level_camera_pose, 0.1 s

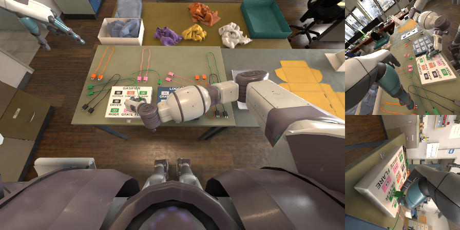R -197 613 338, 5 64 77, -100 0 6, 9, tips 22 37 153, 24 77 154, 9 56 79. L -468 348 467, 0 100 0, -97 0 -26, 85, tips 22 14 152, 22 -129 153, 8 -54 93. Base. Head 0 69. Camera 696, 0 93 36, 100 0 0
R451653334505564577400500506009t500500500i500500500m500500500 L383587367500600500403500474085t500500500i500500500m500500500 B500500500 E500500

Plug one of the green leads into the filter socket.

R451655335505564577400498508000t502517495i502485495 Li501500500m500501500
